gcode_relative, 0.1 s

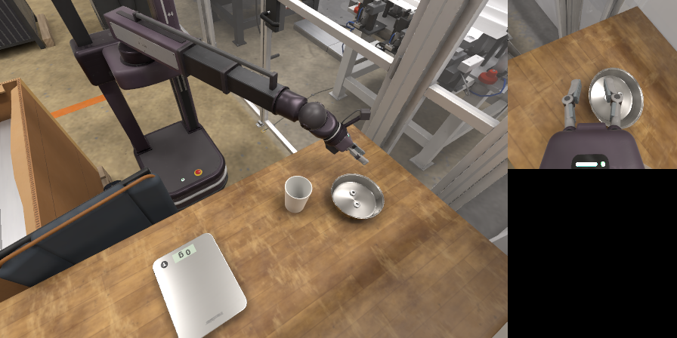R 913 381 963, 64 53 -55, 75 -59 30, 34. Camera 1154 -122 1559, -50 30 -81, 52 85 -1

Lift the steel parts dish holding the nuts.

G91 G1 X0.0 Y0.0 Z-11.8 A-0.3 B0.4 C0.0 S33.6
